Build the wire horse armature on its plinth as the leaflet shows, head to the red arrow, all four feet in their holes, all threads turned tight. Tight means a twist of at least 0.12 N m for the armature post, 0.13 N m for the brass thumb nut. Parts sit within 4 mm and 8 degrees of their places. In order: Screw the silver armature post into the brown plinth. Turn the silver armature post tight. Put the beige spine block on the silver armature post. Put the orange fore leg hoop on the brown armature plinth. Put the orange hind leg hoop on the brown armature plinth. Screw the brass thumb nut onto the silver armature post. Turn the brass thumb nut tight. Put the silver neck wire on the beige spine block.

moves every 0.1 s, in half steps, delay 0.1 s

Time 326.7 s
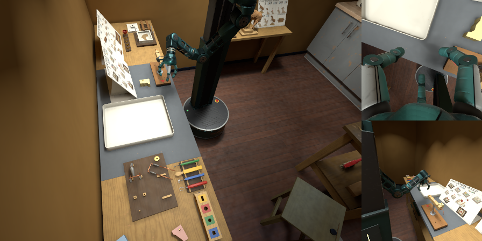C555 R490719495486594468494531595083t500450653i543525653m457525653e551707542

B552499483
B555499482
B558499482
B560499481
B563499480
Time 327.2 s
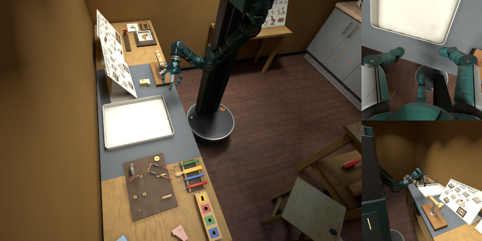C555 R497719475484594469500531595083t500450653i543525653m457525653e560707518

R500500500 B565499480
B567499478
B569499477
B570498477
B572498477
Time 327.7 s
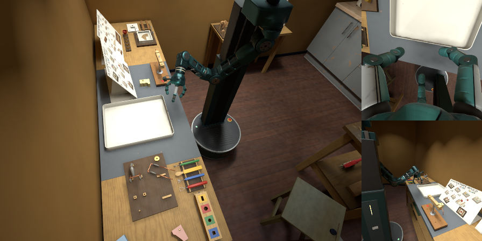C555 R503719449481594471508531595083t500450653i543525653m457525653e569707487

B573498478
B573499478
B574498477
B574498475
B574498477
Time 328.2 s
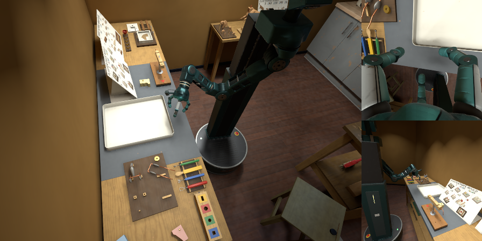C555 R507719420478594473517531594083t500450653i543525653m457525653e577707452

B574499478
B573498478
B572498476
B571498478
B570499479
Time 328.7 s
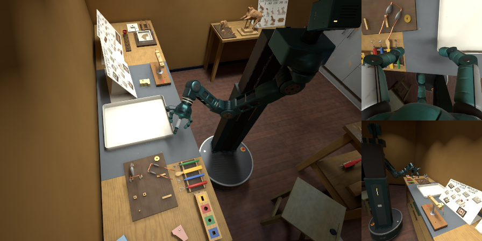C555 R508719391476594475525531592083t500450653i543525653m457525653e581707417

B568499479
B566498478
B565498479
B562499482
B559499483
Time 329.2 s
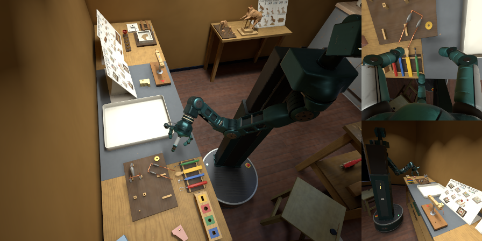C555 R507719364474594477533531589083t500450653i543525653m457525653e582707384

R500500500 B556499482
B554499483
B550499484
B547499485
B544499487
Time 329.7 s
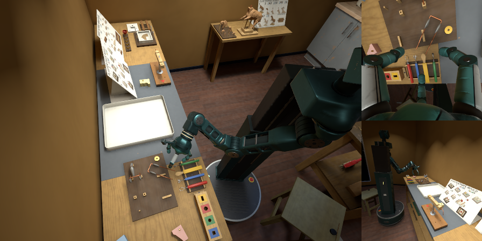C555 R505719344473594479538531587083t500450653i543525653m457525653e580707356

B540499488
B535499490
B532499491
B528500493
B524500495
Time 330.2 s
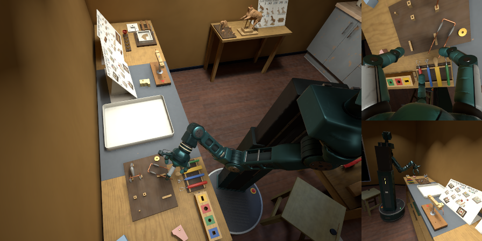C555 R502719328472594480543531585083t500450653i543525653m457525653e578707338

B520500495
B515500495
B511500496
B506500497
B502500497
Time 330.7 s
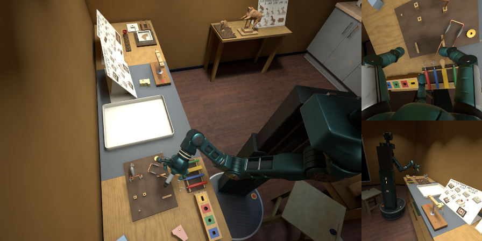C555 R501719321471594481544531584083t500450653i543525653m457525653e577707328

B501500493
B501500485
B501500476
R500500500 B501500468
B502500460
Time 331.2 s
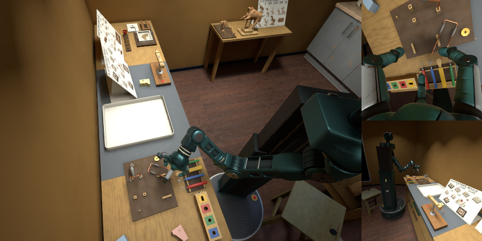C555 R501719327470594482548531582083t500450653i543525653m457525653e577707330

B503500453
B503500446
R500500500 B504500440
B504500434
B504499430
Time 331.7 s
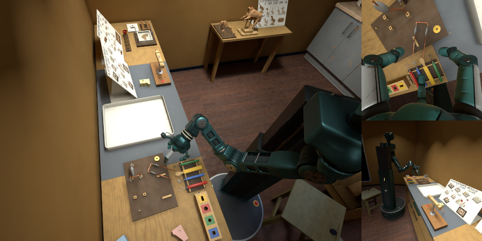C555 R502719349468594487562531572083t500450653i543525653m457525653e578707338

R501500502 B504499427
B504499423
B504499421
B505499420
B505499421
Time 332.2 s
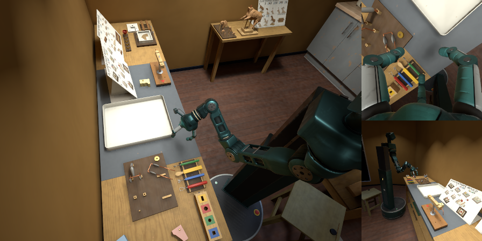C555 R514719386465594498581531549083t500450653i543525653m457525653e582707350

B505499421
B504499423
B504499425
B504499428
B504499433
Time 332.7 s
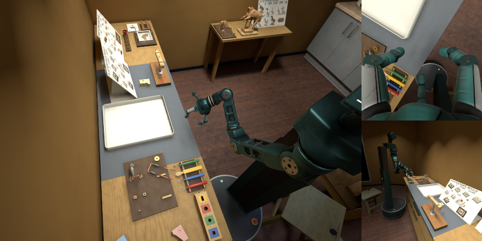C555 R535719415466594508592531523083t500450653i543525653m457525653e590707361

B503499439
B502499445
B502499451
B502499458
B502499466
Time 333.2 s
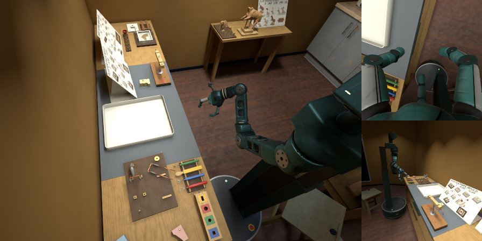C555 R556719431469594515595531503083t500450653i543525653m457525653e598707367

R497500500 B501499475
B501499484
R499498498 B500499492
R499498498
hold
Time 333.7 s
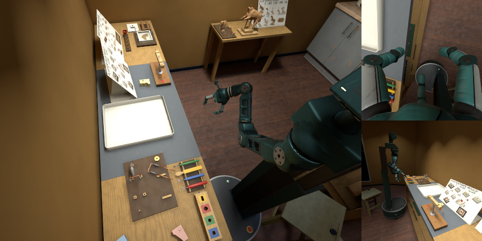C555 R563719435470594518595531496083t500450653i543525653m457525653e601707369

hold
R489500488504498502500 B500500500
R478500474510496503500
R461500454515494506500
R443500438520492510500
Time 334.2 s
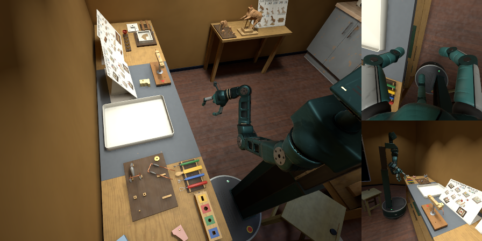C555 R559719432468592522595533499083t500450653i543525653m457525653e600709367

R433500428524490512500
R431500424522488513500
R430502423517486512500
R430502423514484512500
R429500426510482510500
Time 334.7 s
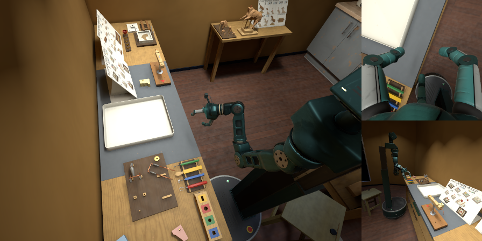C555 R540719412455583535590541517083t500450653i543525653m457525653e596719347

R429500426505482506500
R429500426500482503500
R429500426496480498500
R428498427490480493500
R426498428485480486500
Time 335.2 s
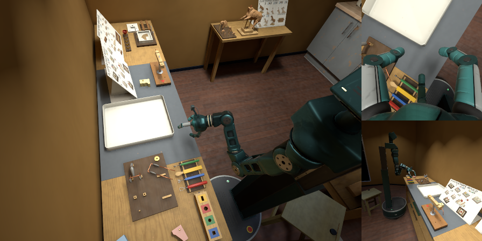C555 R520719391448581527584543533083t500450653i543525653m457525653e592722337

R426498428484480479500
R425498426482480473500
R425498426480480467500
R426498428480482463500
R430498433480484460500
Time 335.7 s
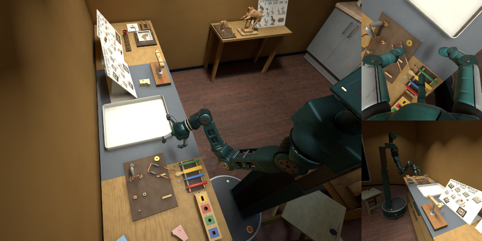C555 R500719370468595505586527542083t500450653i543525653m457525653e574715343

R432496436482484459500
R438496441484486459500
R446498448488488461500
R455498456492490466500
R461500462493492470500
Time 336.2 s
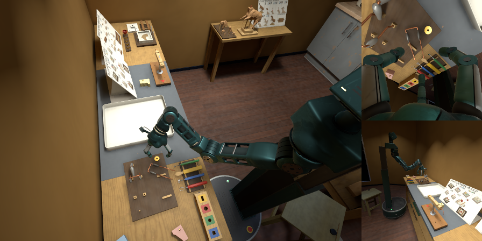C555 R484719353507599488586500552083t500450653i543525653m457525653e548697345

R466500465494494475500
R472500473497494480500
R480500480498496487500
R489500488498498491500
hold
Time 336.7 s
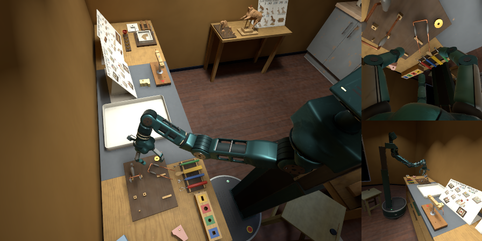C555 R477719345528595485581485556083t500450653i543525653m457525653e535681342

R499500498
hold
hold
hold
R500508500e500510500
R500524500e500524500
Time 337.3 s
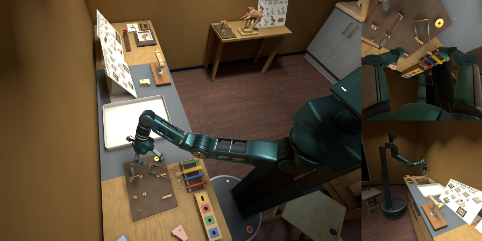C555 R476719345529594485581484557083t500450653i543525653m457525653e533680342

R500538500e500536500
R500550500e503544500
R500548500e503544500
R500542500e500540500
R500538500e500540500
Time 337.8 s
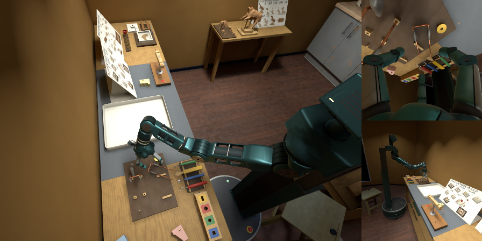C555 R476730345529594485581484557083t500450653i543525653m457525653e534689342

R500538500e500540500
R500538500e500540500
R500532500e498538501
R500516500e498526501
hold
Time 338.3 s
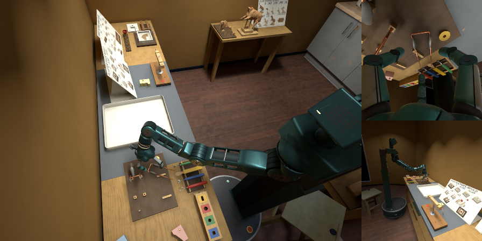C555 R477740345529594485581484557083t500450653i543525653m457525653e534700342

hold
hold
hold
R502510499t500501500i499500500m501500500
R506522498
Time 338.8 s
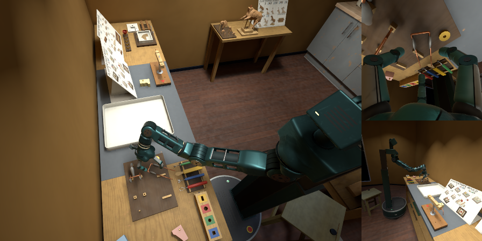C555 R476740345529595485581484557083t500450653i543525653m457525653e533701342

R511536494
R517546492502500499500t500502500i498499500m502499500
R516548491t500504499i495497499m505497499
R514546492t500502500i498499500m502499500
R511536494
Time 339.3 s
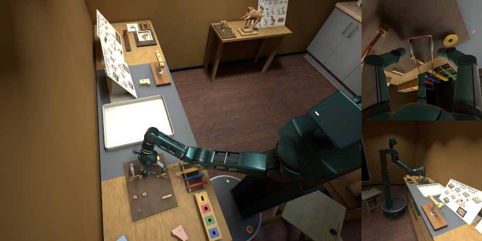C555 R480751343530594486581483557077t500453652i540523652m460523652e537708340

R508526497
R506516498
R504510499
hold
R500502500
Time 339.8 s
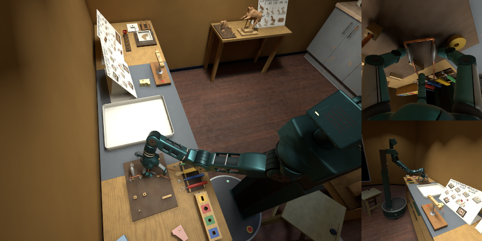C555 R482757343530594486581483557077t500453653i541523653m459523653e540712339

Rt500503500i497499500m502499500
Rt500508500i496497500m504497500
Rt500507500
Rt500505500i495497500m504497500
Rt500501500i499500500m505497500
hold
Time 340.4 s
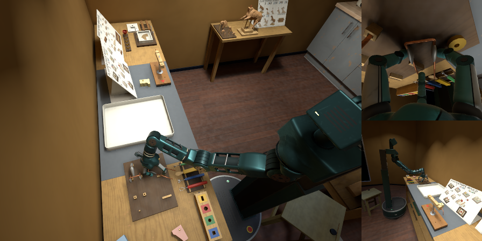C555 R482757343530594486581483557068t500459653i537522653m463521653e540712339

Rt500504499i495497499m504498499
Rt500510498i488493497m509495497
Rt500515496i482489495m514492495
Ri482490494m513493495
Rt500516496i480489494m510494497
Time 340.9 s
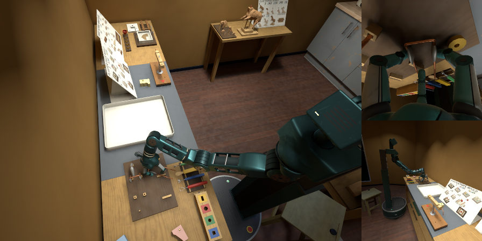C555 R482757343530594486581483557055t500461652i536521652m476514649e540712339

Rt500515496m504497499
Rt500514497i482490495m501500501
Rt500512497i484491496m497502502
Rt500510498i486492497m495503502
Rt500508498i489494498m493504502
R500494500t500507499i490495498m494504502
R500488500
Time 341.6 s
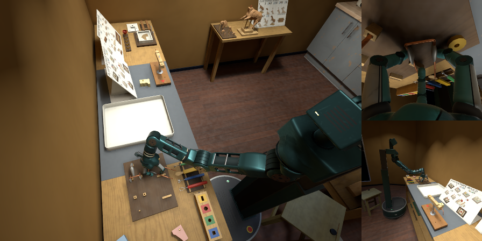C555 R482757343530594486581483557054t500461652i536521653m478513649e540712339

R500478500t500509498i487493497m501500500
R502470499t500511497i485492496m503498499
R502466499
R500468500i486492496
R500474500500500497500t500509498i487493497m499500500
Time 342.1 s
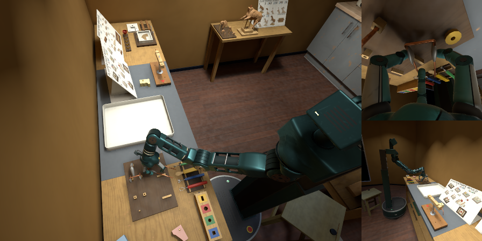C555 R482751343530594486581483557055t500461652i536521653m477513650e539711339

R500484500i487493497
R500492500i488494497
R500498500t500508498i488494497m499501500
Ri488494497
hold
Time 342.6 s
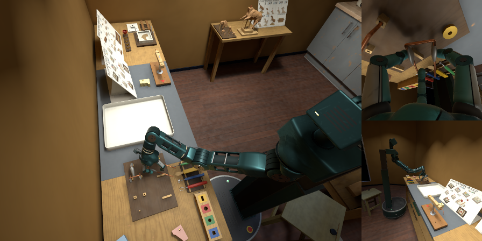C555 R482747343531594486581482557056t500461653i536521653m476514650e538709340

Rt500510498i486493497m501499500
Rt500511497i485492496m503498499
Ri484492496
Ri485492496
R500498500500500503500t500510498i486493497m499500501
R499492496502500506500t500509498i486493497
R500484490503498510500i487494497m498501501
R499470478504496519500i488494497m498501500
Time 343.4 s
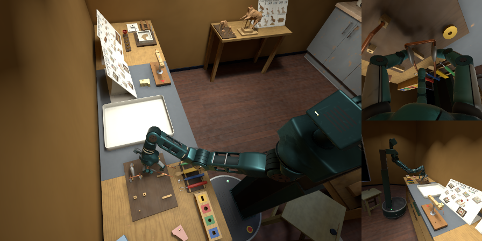C555 R481746342528595487581484557055t500461652i536521653m477513650e538710339

R497456470506494528500t500508498i488495497m498501500
R494446459508492537500i488495497m498501500
R490436453511492544500t500509498i487494497m499500500
R482428446510490550500t500510497i485493496m502499499
R474426442509488556500t500511497i484492496m504498499
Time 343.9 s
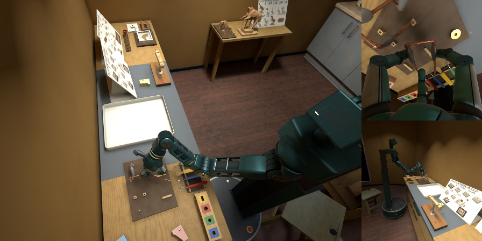C555 R478732332494600495578507562056t500461652i536521653m475514650e543718333

R464428439507488560500t500512497i483492496
R456432441506488561500i483492495
R444440442503488560500t500511498i484493496
R436448445503490560500t500510498i485493496m499501500
R428460451502492559500t500509498i486494497m498501501
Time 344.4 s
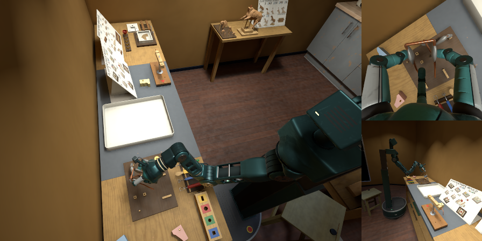C555 R465713316442581497556543571053t500461652i536521653m479512649e548725325

R424470455500492557500t500508498i488495497m496502501
R421480462499494556500i489496497m496502501
R422486466500496553500i489496498
R430494473505494546500i487495497m499500500
R441500482510494540500t500511497i484493496m503498499
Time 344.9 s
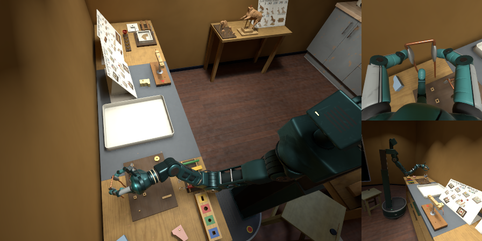C555 R443704304410542493524563574057t500461653i536521653m475515650e553730319

R460502490523490528500t500512497i482492495m505497498
R479502496540486517500i482492495
R492500499553484510500i483493496
R497500500562484506500t500511497i484493496m500500501
R498500501564484505500t500510498i485494497m498501501
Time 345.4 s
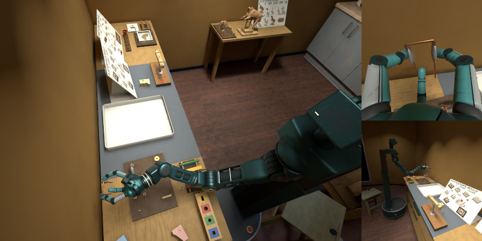C555 R435704302404526493503536593053t500462652i536521652m479512648e550727319

R498500501562482503500t500509498i486494497
R501500502564482502500i486495497m497501501
R501498502564482505500t500508498i487495497
R502498499562482503500i487495497m498501501
R499500498562484503500t500509498i487495497
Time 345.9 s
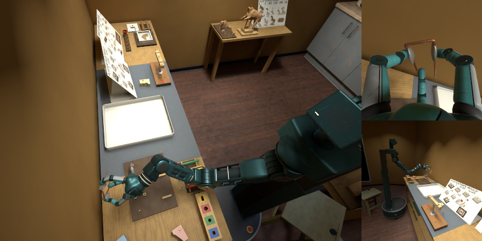C555 R435704302404525492486475596055t500461653i536521652m477514650e544722320

R499498498564484505500i486495497
R500500500562484503500t500510498i486495497m501499500
R500498500562484503500i486495497
R500500500564484505500i486495497
R502498499564482505500i486495497
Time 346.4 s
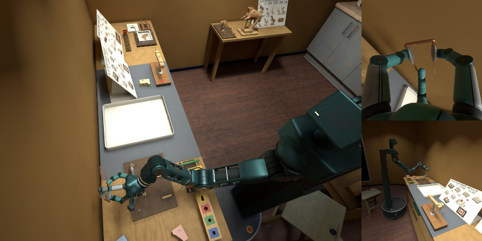C555 R435704302404526493476429566055t500461653i536521652m477514650e539717317

R502498499562482503500t500509498i487496497m499501500
R500498500564484505500t500508498i487496498m498501500
R499500498564484505500i488496498
R500500500564484505500i488496498
R502498499564484505500t500509498i486496497m501500500
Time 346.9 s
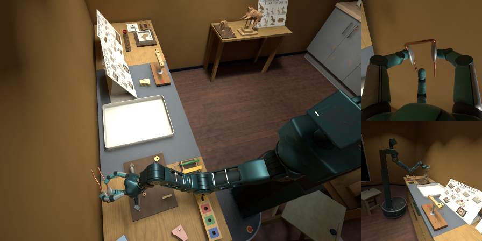C555 R435704302404526492474404502056t500461653i536521653m475514650e537714311

R502500499564484505500t500510497i485495496m502499499
R500500500562484506500t500511497i484494496
R500500500562484506500i485495496
R500498500564484505500i485495497m501499500
R500498497564484505500i484494497
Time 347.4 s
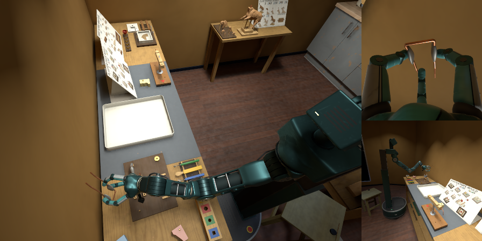C555 R435704302404526492483420443055t500461652i536521652m477513649e539715306

R500500500564484505500i484494497
R500500500562484506500i484495497
R500500500562484506500t500510498i485495496
R502500499565484506500i485495496m499501500
R502500499563484508500t500509498i486496497
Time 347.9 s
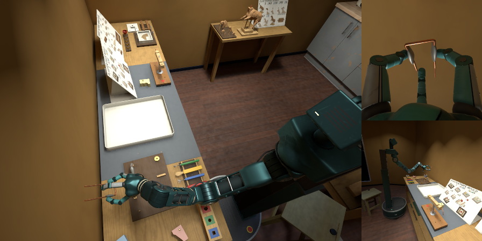C555 R435704302404527492497462408054t500461652i536521653m478513650e543720302

R500500500562484506500i487496497m498501501
R500498500562482506500i487496497
R500500500562482506500i486496497
R501500502562484506500i486496497
R501500502562484506500i486496497
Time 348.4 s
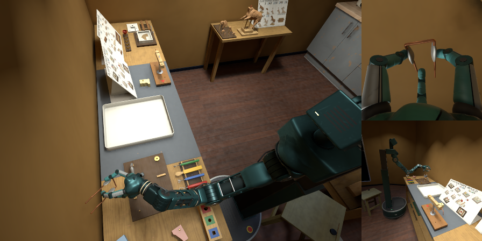C555 R435704302404527492515528405056t500461652i536521653m476514650e549725302

R501500502562482506500i486496497
R500500500565482506500i486496497
R502500499564484505500i486496497
R504504499558486501500i486496497
R510508500556492495500i486496497
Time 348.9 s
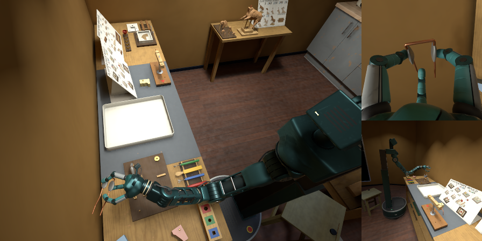C555 R435704302404527494526577442056t500461652i536521653m476514650e553730306

R519514498551504484500i486496497m500500499
R529522498549516476500i486496497
R533530498547526470500i486496497
R535532496546532468500t500510498i485496497m501499500
R536534498546534468500t500511497i483495496m503499499
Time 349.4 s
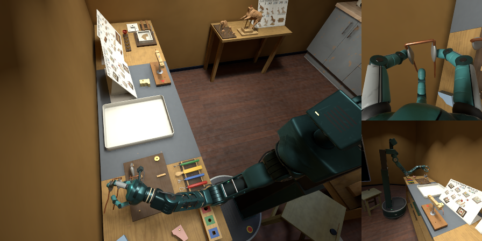C555 R442711303413544522540589478056t500461652i536521653m476514650e556731303

R536536498548534467500t500512497i482494495m503498499
R536536498549534468500i483495496
R534536499548532471500t500510497i484495496m500500501
R534538499550532473500t500510498i485496497m498501501
R533536498548532474500t500509498i485496497
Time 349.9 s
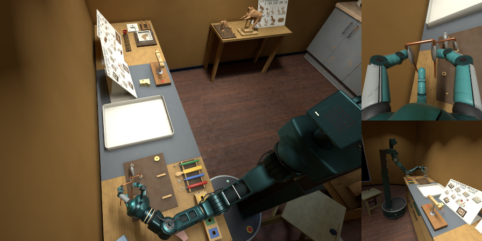C555 R453721304441545567562579502053t500461652i536521653m478513649e555728293

R532534499545530476500i486496497
R527528500541526482500i486497497m498501500
R517522500530518487500i486497497
R510512500517510492500i486497497
R506506501506504495500t500510498i485496497m501499500
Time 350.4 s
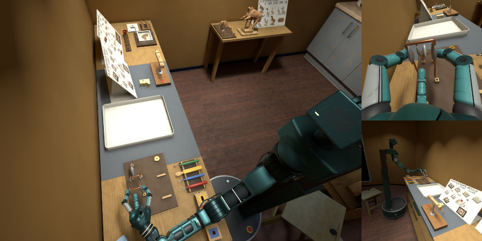C555 R460728304466523591576564512056t500461652i536521653m476514650e551722286

Rt500511497i483495496m503498499
Rt500512497i482494495m504498499
Ri483495496
Rt500511497i483495496m501500500
Rt500510498i484496497m498501501
R501500502500502500500t500509498i486497497m497502501
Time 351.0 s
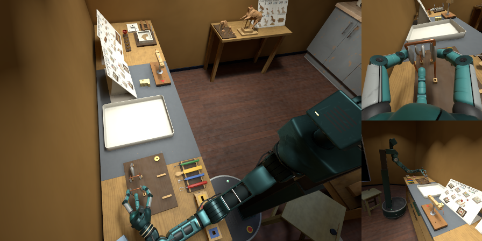C555 R461729304467522592577563512053t500461652i536521653m479512649e551721285

Rt500508498i486497497m497502501
R500498500500500500500i487497497
Ri486497497
Rt500510498i485496497m501500500
R500500500t500511497i483496496m502499499
R500502500i483496496
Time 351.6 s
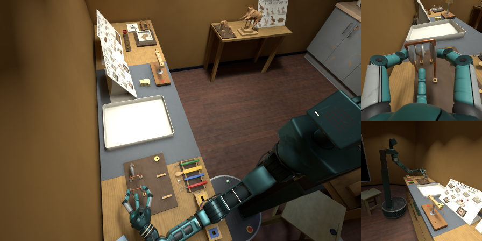C555 R461729304468522592577563512055t500461652i536521653m476514650e551721285

R500504500i484496496
R500508500500498500500t500510498i484496496
R501512502498496501500i484496496
R501516502498496501500i484496497
R501516502i484496497m500500501
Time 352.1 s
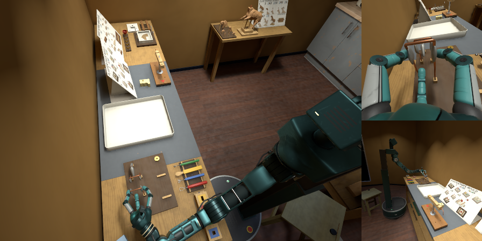C555 R461731304466522591577563513054t500461652i536521652m478513649e551722286

R500514500500498500500i485496497
R500512500i485496497m499501501
R500508500t500509498i485497497
R500504500t500508498i486497497m498501500
R500502500t500507498i487498497m498501500
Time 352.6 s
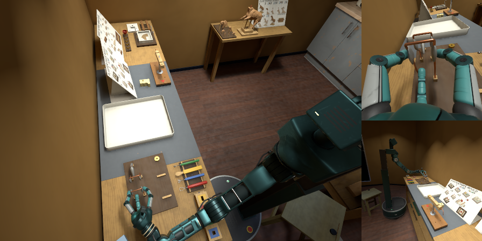C555 R461734304465522591576563514055t500461652i536521653m477513650e552723286

Ri487498497
Rt500509498i486497497
Rt500512497i482495496m504498499
Rt500514497i480494495m506496498
Ri480494495
Ri481495495m503499499
